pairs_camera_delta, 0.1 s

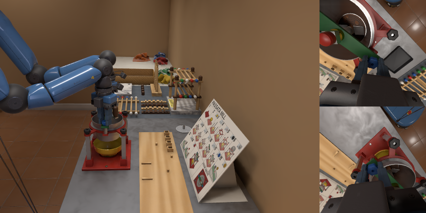R -227 62 1043, -4 93 37, -89 -20 40, 25. L -245 -9 1216, -4 93 38, -57 -33 75, 25. Base. Camera 683, 4 -93 -37

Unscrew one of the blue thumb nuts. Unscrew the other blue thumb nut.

R: position x=+0 y=-1 z=+0 rotation rx=+0.1 ry=-1.9 rz=-0.7 grip=-16 | L: position x=+0 y=+1 z=-1 rotation rx=+0.1 ry=-1.9 rz=-0.7 grip=-16 | base forward=+0 left=+0 turn_left=+0.0
